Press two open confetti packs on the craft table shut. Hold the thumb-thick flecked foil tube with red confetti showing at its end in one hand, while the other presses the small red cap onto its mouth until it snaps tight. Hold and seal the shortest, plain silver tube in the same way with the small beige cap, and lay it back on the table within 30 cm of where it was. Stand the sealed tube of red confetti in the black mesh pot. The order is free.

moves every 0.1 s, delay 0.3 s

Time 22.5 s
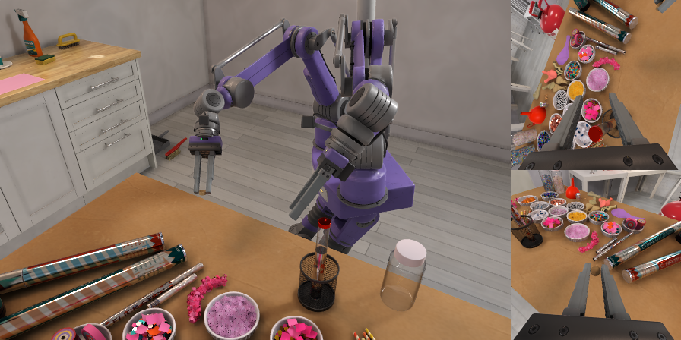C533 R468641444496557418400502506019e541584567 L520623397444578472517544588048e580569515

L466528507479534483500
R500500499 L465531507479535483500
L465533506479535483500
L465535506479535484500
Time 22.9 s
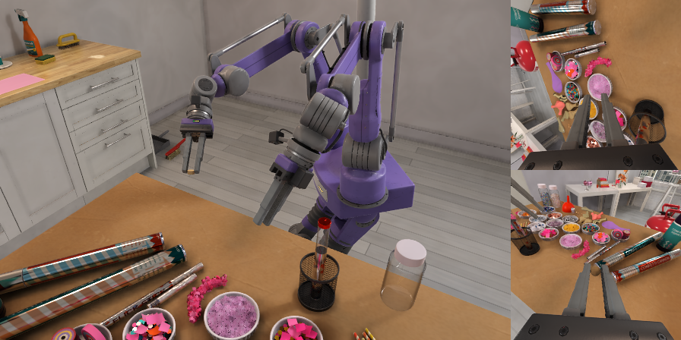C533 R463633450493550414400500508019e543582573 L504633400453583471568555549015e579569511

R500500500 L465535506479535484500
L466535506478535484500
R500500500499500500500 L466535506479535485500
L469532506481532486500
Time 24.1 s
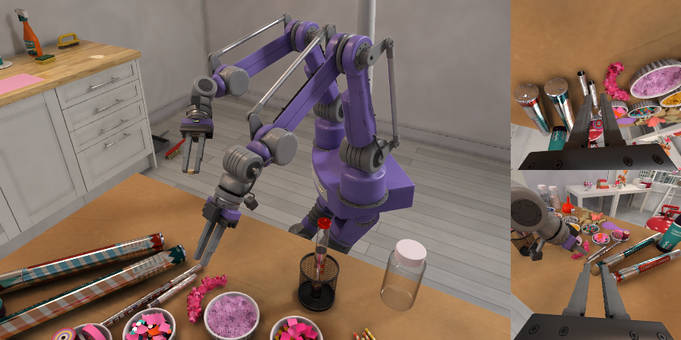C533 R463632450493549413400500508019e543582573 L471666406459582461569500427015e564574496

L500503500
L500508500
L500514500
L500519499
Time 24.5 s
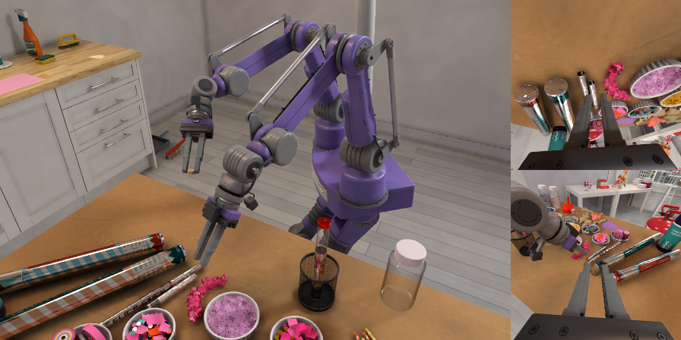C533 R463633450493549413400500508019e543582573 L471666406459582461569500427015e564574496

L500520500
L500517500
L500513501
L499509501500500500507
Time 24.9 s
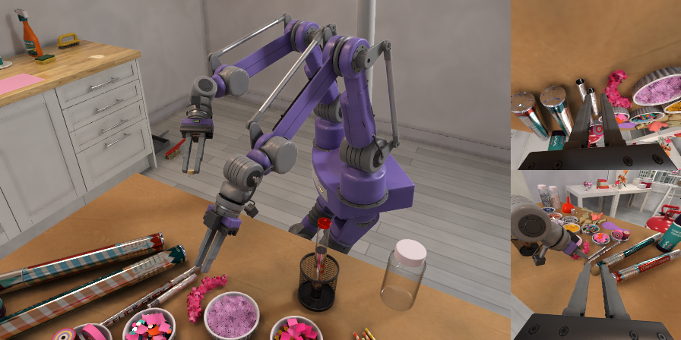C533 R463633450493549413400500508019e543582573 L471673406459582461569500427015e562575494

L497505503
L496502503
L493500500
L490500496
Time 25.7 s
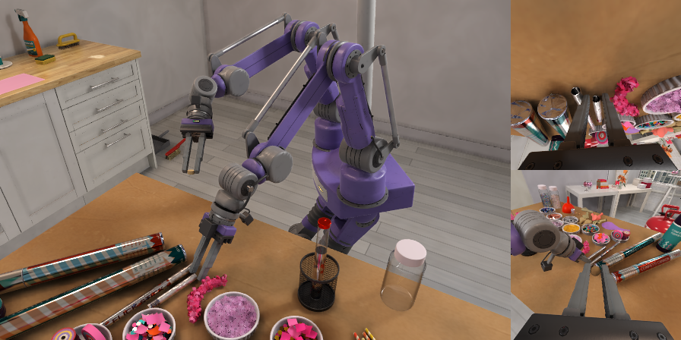C533 R463632450493549413400500508019e543582573 L467678406459582461569500427022e558577491

L484500484
L487500487
L491500491
L494500495
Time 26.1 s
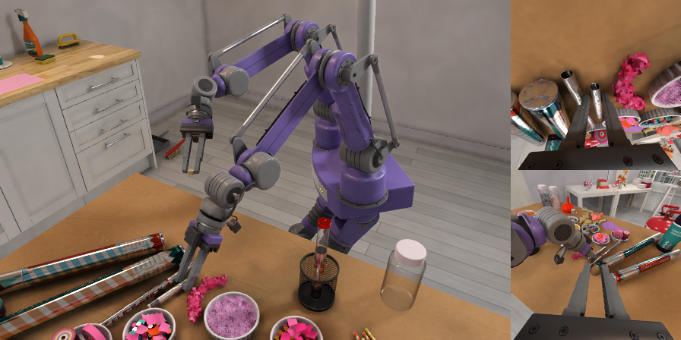C533 R463633450493549413400500508019e543582573 L459678399459582461569500427022e553581486

hold
L499500499
L500500500500500500478
hold
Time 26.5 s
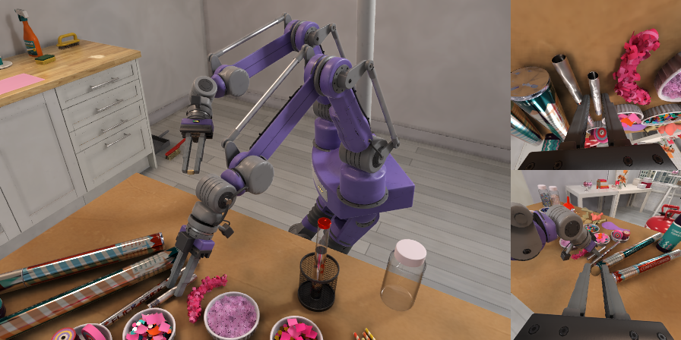C533 R463633450493549413400500508019e543582573 L456678396459582461569500427022e550583483

hold
hold
hold
hold
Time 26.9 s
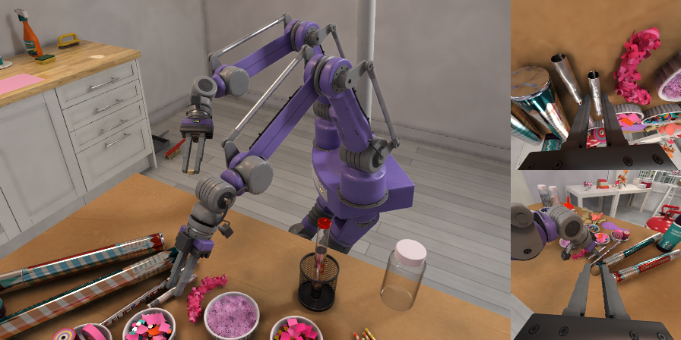C533 R463633450493549413400500508019e543582573 L456678396459582461569500427019e549584483

L502497501
L503492502
L506484505
L508478508
L510472510
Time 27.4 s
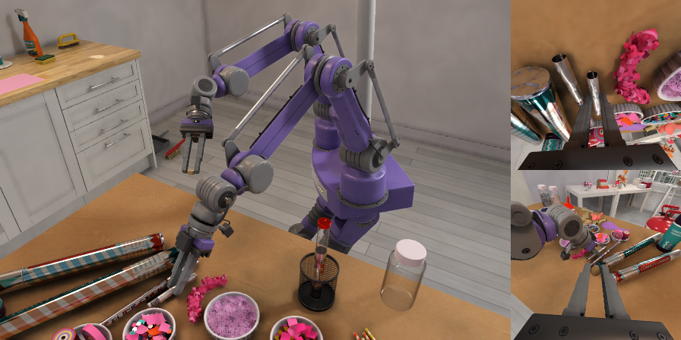C533 R463633449493549413400500508019e543582573 L456677396459582461569500427015e550583483

L510467512502498502500
L507461516509490507500
L503455521516482512500
L500453524521477515500
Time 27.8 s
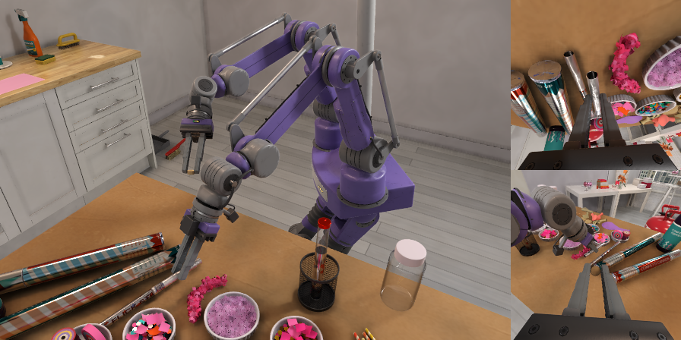C533 R463633450493549413400500508019e543582573 L459669399459582461569500427015e555579488

L498454525523475517500
L497458525524475517500
L498464524525475516500
L498471523526474516500
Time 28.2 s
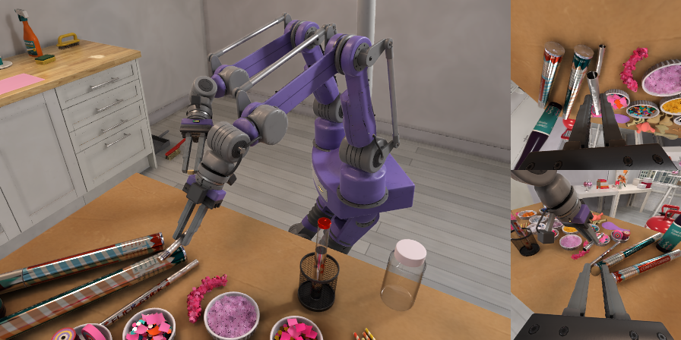C533 R463633450493549413400500508019e543582573 L461648408453583470583530453015e563574496

L498477523526474515500
L499484522527475514500
L500490521528476514500
L500498520529476513500
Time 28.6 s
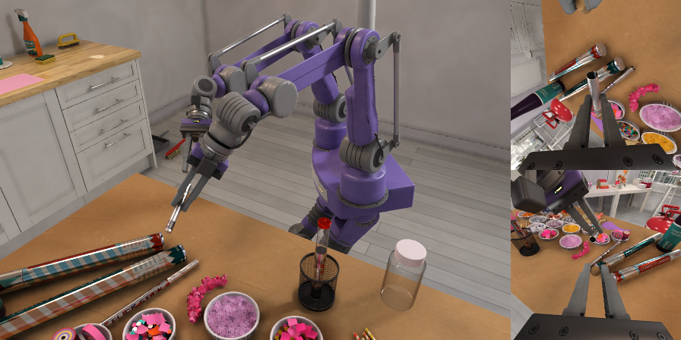C533 R463633450493549413400500508019e543582573 L460633419443580481581558502015e570571501

L500505519529477512500
L500513519530478511500
L501520518531478511500
L502528517531478510500
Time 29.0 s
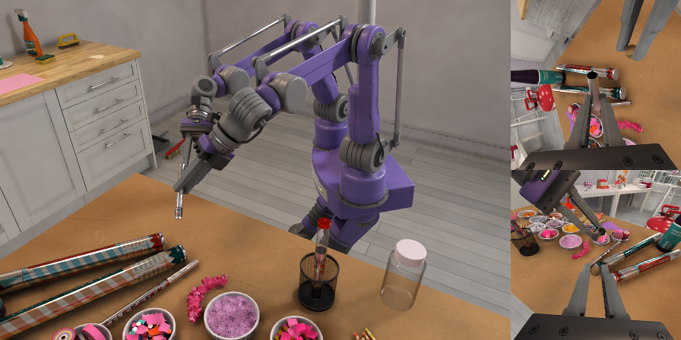C533 R463633450493549413400500508019e543582573 L460630428433574491559560554015e575570506

L503534517531479509500
L503535515529482508500
L502531512525485507500
L502523508518490504500
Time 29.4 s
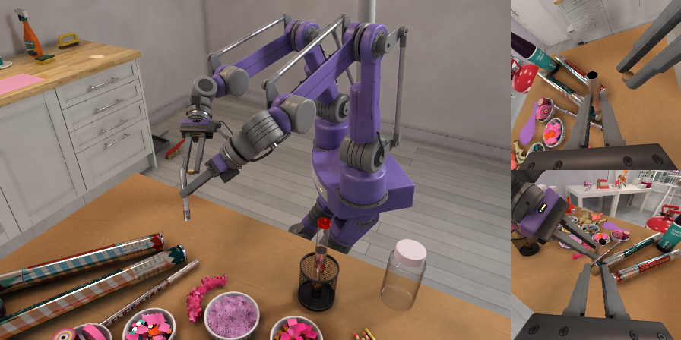C533 R463633450493549413400500508019e543582573 L461640435424565499527533590015e577570508

L501514505511494502500
L501507503505497501500
hold
hold
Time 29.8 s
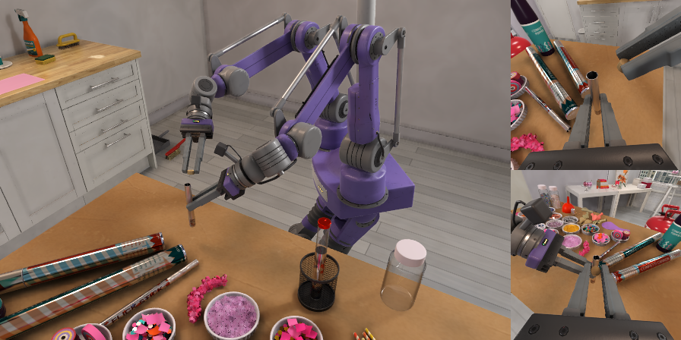C533 R463633449493549413400500508019e543582573 L462652440418557504507503600015e574570505

hold
R500501496501500500500
R501501492
R500502488
R499503486
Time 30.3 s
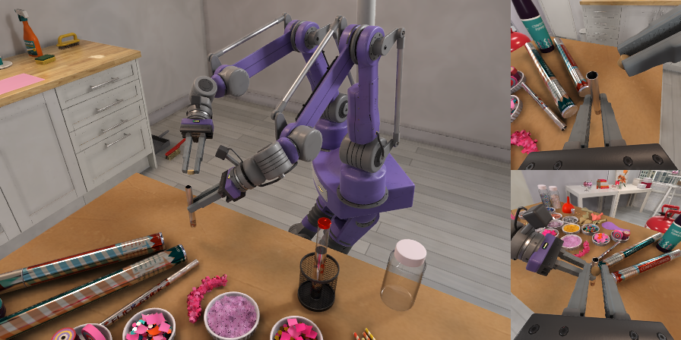C533 R463633450493549413400500508019e543582573 L462653441418557504505500600015e574570505

R499504487
R499504488
R500504491
R500504494
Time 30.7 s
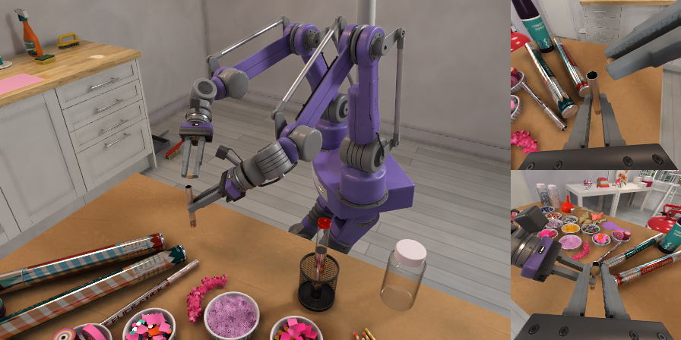C533 R463633445493550414400500508019e541583570 L462653441418557504505500600015e574570505

R499504496
R499502496
R499501496
R500501496502500500500
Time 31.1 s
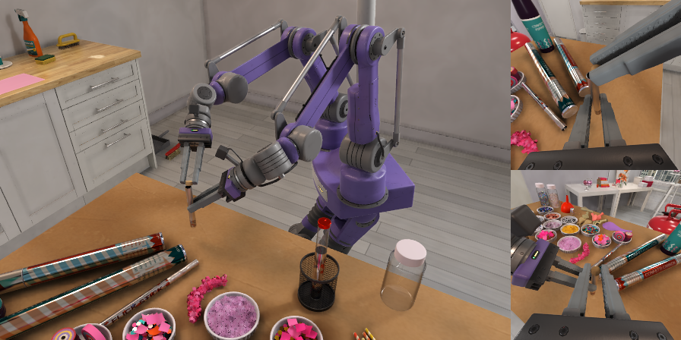C533 R462635441493550414400500508019e540585567 L462653440418557504505500600015e574570505

R500502496508500500500
R500502496514500499500
R500502497518500499500
R500503497518500499500
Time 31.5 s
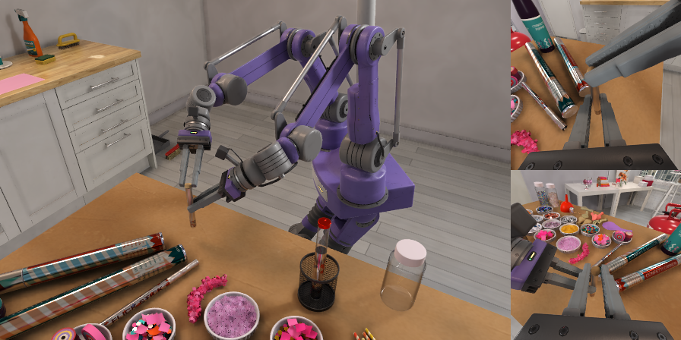C533 R462636439493551414400500508019e539586566 L462653440418557504505500600015e574570505

R500503498516500499500
R500503500513500499500
R500504501508500499500
R500505501
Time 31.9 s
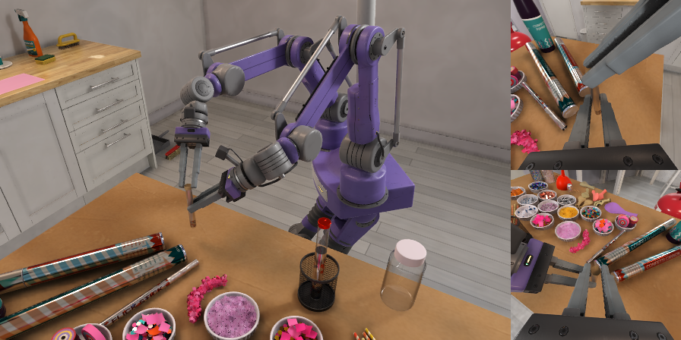C533 R462637439494570429400500508019e537591559 L462653440418557504504500600015e574570505

R501505501
R501505501
hold
hold
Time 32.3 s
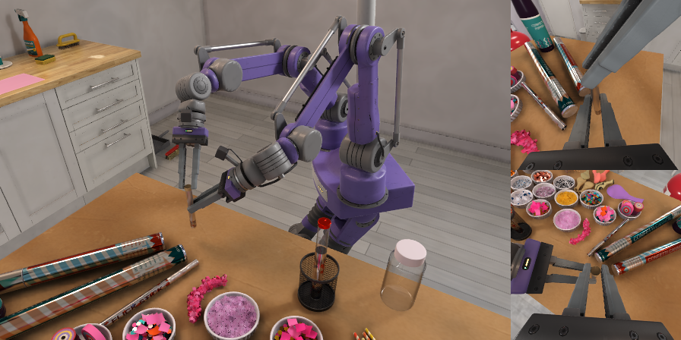C533 R462638439495579439400500508019e534596554 L462653440418557504505500600015e574570505

R500501500
R500499500501500500515
hold
hold
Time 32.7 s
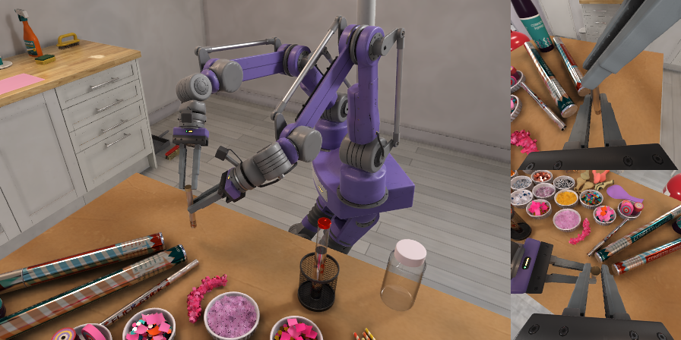C533 R462638439495578438400500508019e535596555 L462653441418557504505500600015e574570505

R501500500
hold
hold
hold
R500494504 L499498498497502499500
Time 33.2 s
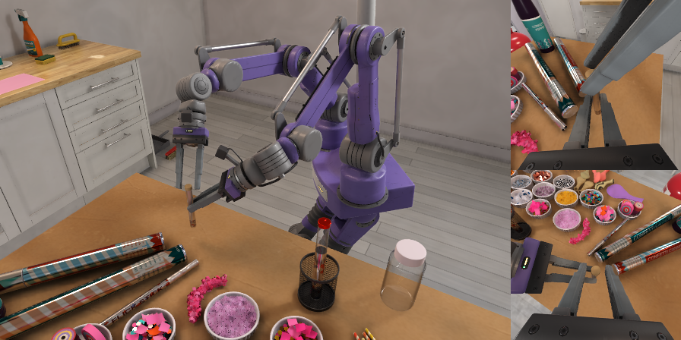C533 R462638439495579439400500508034e534596555 L462653440418557504505500600015e574570505

R501487510 L499495496493504498500
R502482521 L498491493486508496500
R502480531 L497488489480513494500
R502480536 L496485485474517493500
R502483534 L496485482471519492500
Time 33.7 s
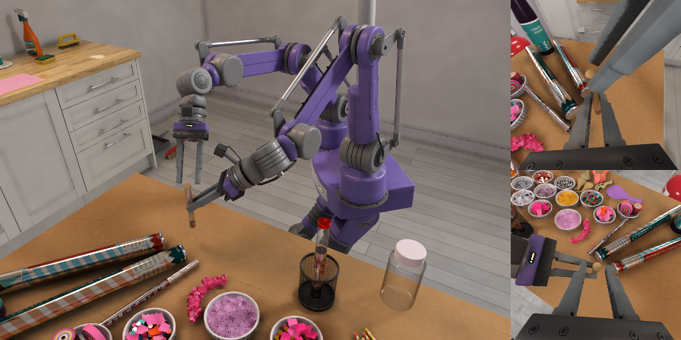C533 R463634442495579439400500508034e535595556 L462651439419559503509507599015e574570505

R502488525 L496488481469520491500
R501493515 L496493480470521490500
R500497507 L497499480471522489500
L497503479471522489500
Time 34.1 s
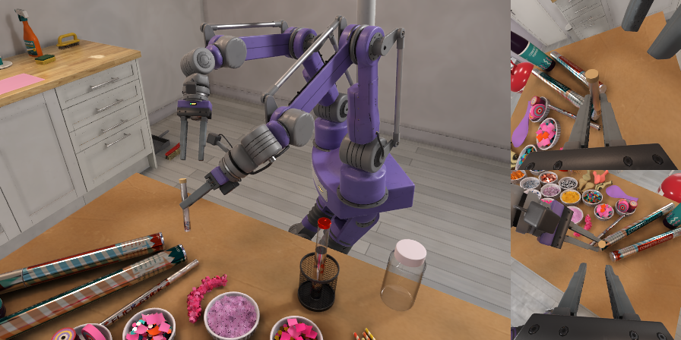C533 R463627455494579439400499508034e540585566 L460646434425566499532537587015e574570505

L498507479471523489500
L499510478472524488500
L499513477473524487500
L499515476474524486500
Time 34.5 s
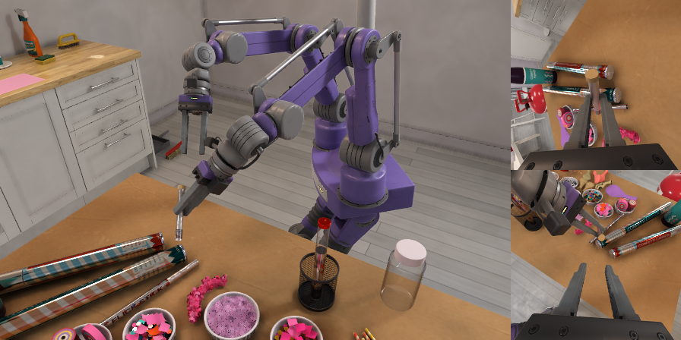C533 R464625459495579439400500508034e542583569 L459645424436576489566562543015e570571502

L500517476475525486500
L500517475475525485500
L501518475476525484500
L500518475477525484500
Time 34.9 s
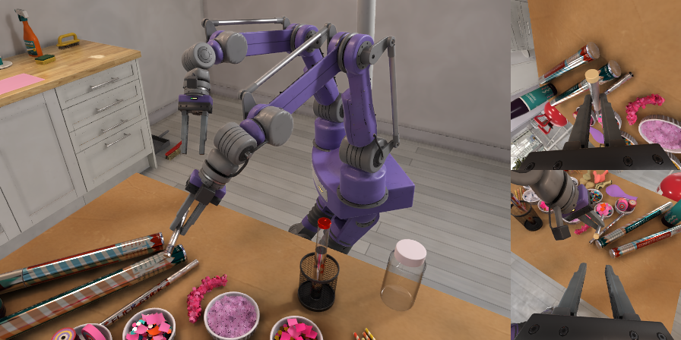C533 R464625459495579439400500508034e542583569 L458651414445581480584554491015e565573497

L500518475478524484500
L500519476480522485500
L500523483485516489500
L500526490491509494500
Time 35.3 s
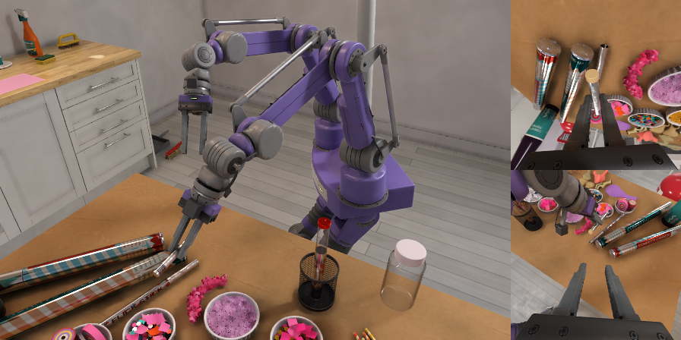C533 R464625459495579439400500508034e542583569 L458659403455584469580524445015e559576491

L500528496496504497500
L501527499
L501521500
L500514500
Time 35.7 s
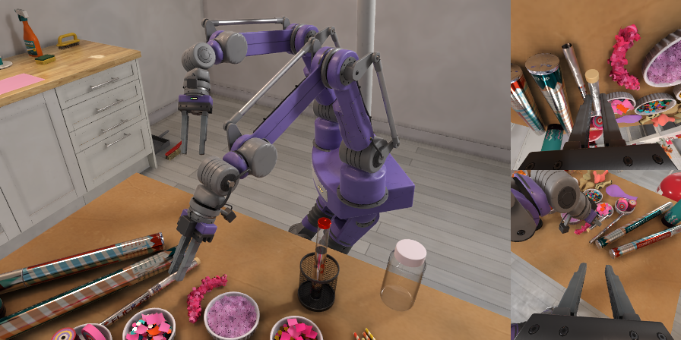C533 R464625459495579439400500508034e542583569 L458669397459583462569501428015e554580487

L500508501
L500504500
L500502500
hold
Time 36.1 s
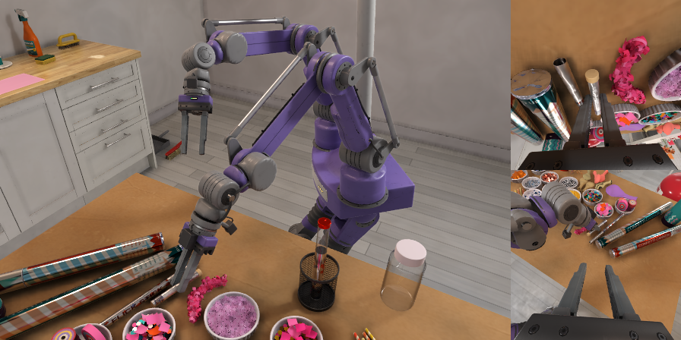C533 R464625459495579439400500508034e542583569 L458677397459583462569500427015e551582484

hold
L500500500500500500510
L500500500500500500506
hold
hold
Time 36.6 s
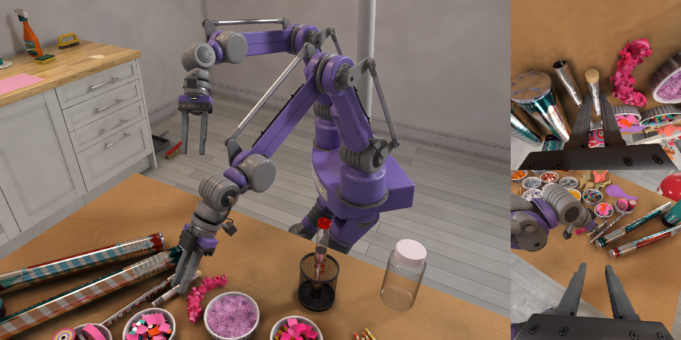C533 R464625459495579439400500508034e542583569 L458678397460583462569500427015e551582484

hold
hold
hold
hold
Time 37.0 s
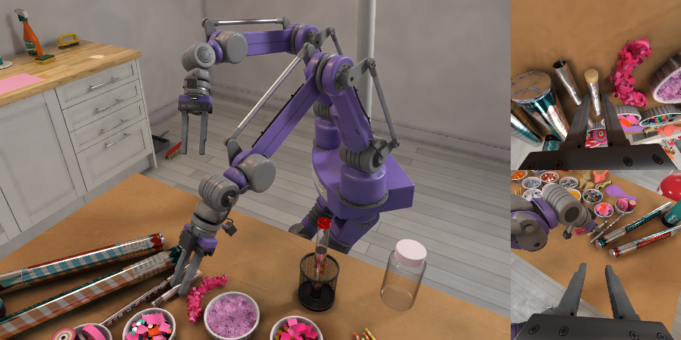C533 R464625459495579439400500508034e542583569 L458678397460583462569500427021e551582484

L500495500
L500489500
L502480501
L504471503
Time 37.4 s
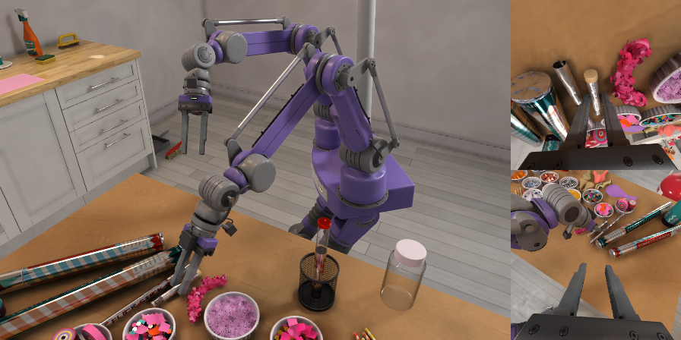C533 R464625459495579439400500508034e542583569 L458678397460583462569500427021e551582484

L508463508
L512460512
L514462513
L512468511
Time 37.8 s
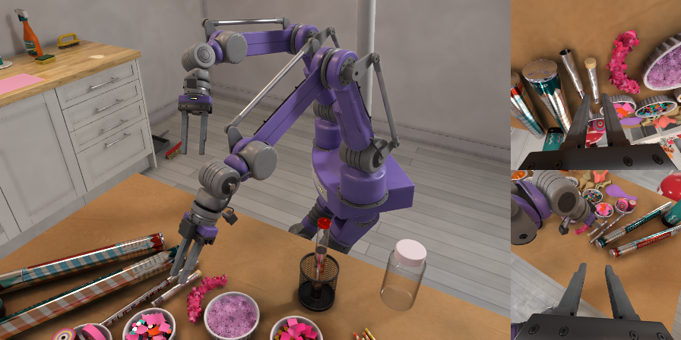C533 R464625459495579439400500508034e542583569 L459668398460583462569500427021e554580487

L508478508
L504487505
L502494502
L500498500500501500500
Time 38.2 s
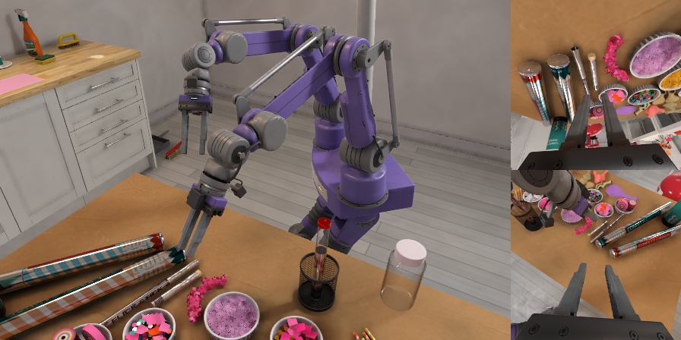C533 R464625459495579439400500508034e542583569 L465653403460583462569500427021e562575494

L500500500
hold
hold
hold
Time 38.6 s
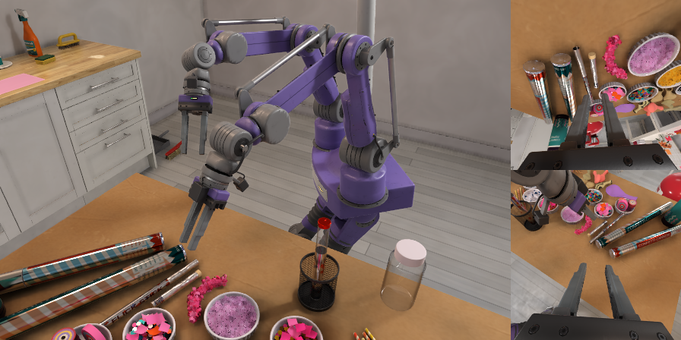C533 R464625459495579439400500508034e542583569 L465650403459583462568500427021e564574496

hold
hold
hold
hold
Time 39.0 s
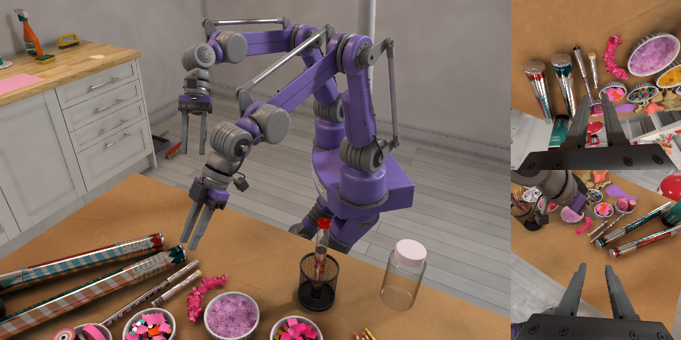C533 R464625459495579439400500508034e542583569 L466650404459583462568500427021e564574496

hold
hold
hold
hold
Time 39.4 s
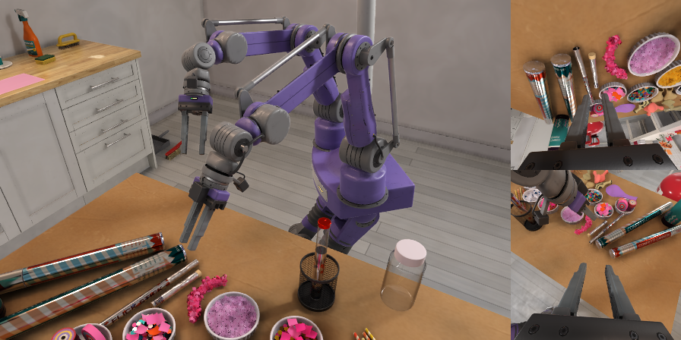C533 R464625459495579439400500508034e542583569 L466650403459583462568500427021e564574496

done
